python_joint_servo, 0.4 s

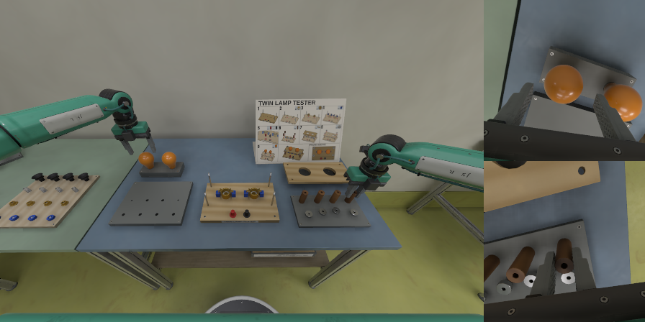R joints 112 71 -123 113 -89 76 -137, 499 -411 60, 0 0 -100, -6 -100 0, 21. L joints 102 53 -105 79 -82 86 -145, 669 418 130, 0 0 -100, 17 -99 0, 79. Torso joints 555. Base. Head 0 42. Camera 138 0 552, 74 0 -67, 0 -100 0
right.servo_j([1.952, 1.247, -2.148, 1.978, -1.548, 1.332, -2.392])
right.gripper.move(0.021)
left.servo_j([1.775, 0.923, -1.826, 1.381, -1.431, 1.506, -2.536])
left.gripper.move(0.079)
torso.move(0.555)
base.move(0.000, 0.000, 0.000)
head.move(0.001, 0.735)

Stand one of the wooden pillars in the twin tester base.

right.servo_j([2.066, 1.234, -2.096, 2.003, -1.453, 1.459, -2.370])
right.gripper.move(0.013)
head.move(-0.002, 0.734)
